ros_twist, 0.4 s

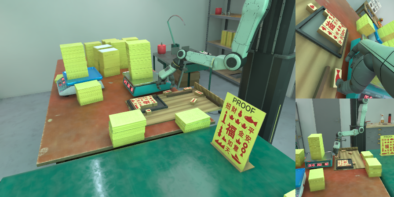R 275 -469 851, -10 -16 -98, 91 -42 -3, 42, tips 19 14 143, 19 98 144, 8 52 89, -13 48 79. Base. Camera 1111 614 1439, -48 -76 -44, -83 55 -4

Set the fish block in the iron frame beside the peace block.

twist: {linear: {x: -0.043, y: -0.015, z: -0.020}, angular: {x: -0.08, y: -0.05, z: 0.82}}
gripper: {position: 0.042}
thumb: {thumb_x: 0.000, thumb_y: 0.000, thumb_z: 0.000}
index: {index_x: 0.000, index_y: 0.000, index_z: 0.000}
middle: {middle_x: 0.000, middle_y: 0.000, middle_z: 0.000}
ring: {ring_x: 0.000, ring_y: 0.000, ring_z: 0.000}
cmd_vel: {linear: {x: 0.000, y: 0.000}, angular: {z: 0.000}}
